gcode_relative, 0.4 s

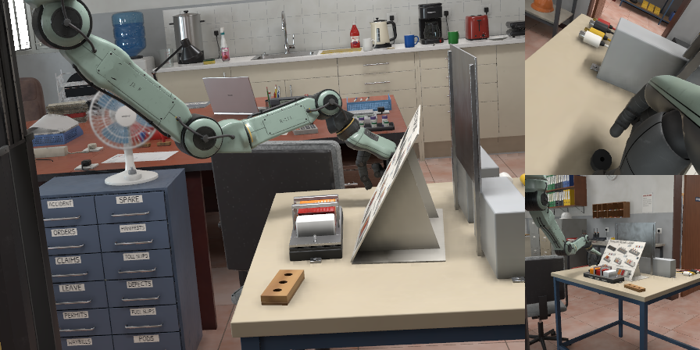R 771 321 55, 3 20 -98, 98 -18 -1, 31, tips 19 22 149, 19 91 150, 8 52 89, -13 48 80. Base. Camera 656 -1916 557, -8 98 -20, 99 7 -9

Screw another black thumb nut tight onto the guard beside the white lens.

G91 G1 X2.2 Y-0.5 Z-0.1 A0.3 B-0.3 C0.0 S30.6
